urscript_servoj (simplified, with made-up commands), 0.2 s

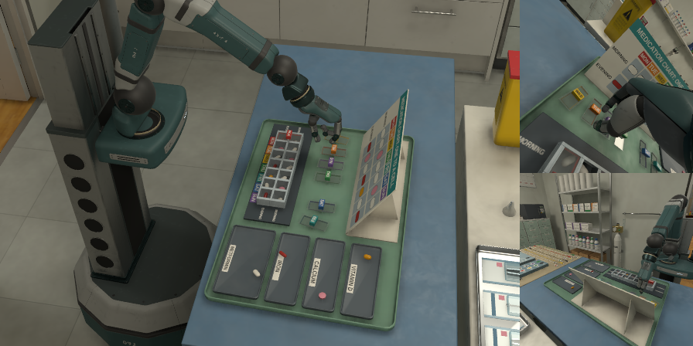R joints 4 12 112 20 -4, 594 -26 55, -1 -5 -100, 100 -1 0, 11, tips 15 28 125, 15 65 125, 7 43 74. Torso joints 481. Base. Camera 780 -1377 1275, -19 69 -70, 97 23 -3
servoj([0.0724, 0.2075, 1.9481, 0.3434, -0.0760])
rq_move(226)
set_thumb([0.015, 0.028, 0.125])
set_index([0.015, 0.065, 0.125])
set_middle([0.007, 0.043, 0.074])
set_torso([0.481])
set_base([0.000, 0.000, 0.0000])

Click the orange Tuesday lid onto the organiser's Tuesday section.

servoj([0.0750, 0.2460, 1.9074, 0.3415, -0.0667])
set_thumb([0.015, 0.029, 0.124])
set_base([0.000, 0.000, -0.0005])
